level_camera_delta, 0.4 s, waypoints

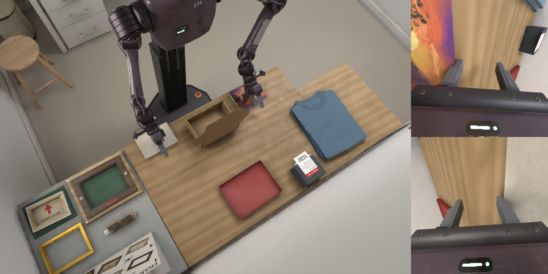R -155 1436 471, 40 64 -65, -34 77 54, 60. L 341 1435 748, 40 64 -65, 34 -77 -55, 59. Base. Camera 1479, 3 93 36, 100 -4 0

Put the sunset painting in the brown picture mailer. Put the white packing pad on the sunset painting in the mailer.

R485501525500500500501 L474501543500500500501 B500500500
